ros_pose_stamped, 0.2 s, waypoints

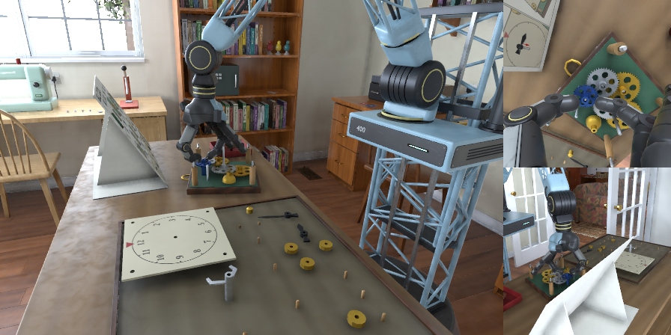R 645 -164 69, 4 -1 -100, -95 -31 -3, 23, tips 0 -24 158, 30 125 157, 0 22 160, -30 123 158. Base. Camera 912 663 396, -42 -83 -38, -89 45 2
pose: {position: {x: 0.6452, y: -0.1640, z: 0.0688}, orientation: {x: -0.810, y: 0.586, z: -0.017, w: 0.008}}
gripper: {position: 0.0231}
thumb: {thumb_x: 0.0000, thumb_y: -0.0243, thumb_z: 0.1580}
index: {index_x: 0.0303, index_y: 0.1247, index_z: 0.1570}
middle: {middle_x: 0.0000, middle_y: 0.0221, middle_z: 0.1604}
ring: {ring_x: -0.0303, ring_y: 0.1234, ring_z: 0.1581}
base: {forward: 0.0000, left: 0.0000, turn_left: 0.000}

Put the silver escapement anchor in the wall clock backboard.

pose: {position: {x: 0.6450, y: -0.1641, z: 0.0731}, orientation: {x: -0.810, y: 0.586, z: -0.017, w: 0.008}}
gripper: {position: 0.0232}
thumb: {thumb_x: 0.0000, thumb_y: -0.0248, thumb_z: 0.1581}
index: {index_x: 0.0303, index_y: 0.1244, index_z: 0.1574}
middle: {middle_x: 0.0000, middle_y: 0.0222, middle_z: 0.1603}
ring: {ring_x: -0.0303, ring_y: 0.1239, ring_z: 0.1576}
